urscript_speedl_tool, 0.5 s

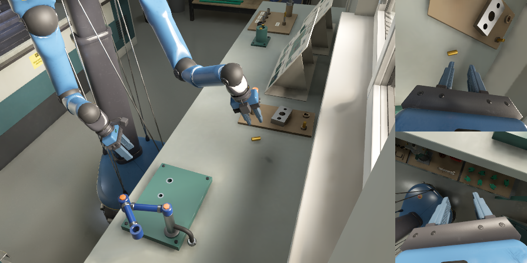R -327 877 862, 46 89 -3, 9 -8 -99, 54. L 164 766 891, 39 92 4, 91 -38 -16, 33. Base. Camera 886, -4 67 74, 100 6 0

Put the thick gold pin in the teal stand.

speedl(in_tool([0.000, 0.000, 0.000, 0.00, 0.00, 0.00]), a=5) # right
rq_move(109) # right
speedl(in_tool([0.004, -0.012, 0.026, -0.28, 0.29, 1.04]), a=5) # left
rq_move(165) # left
set_base([0.000, 0.000, 0.000])
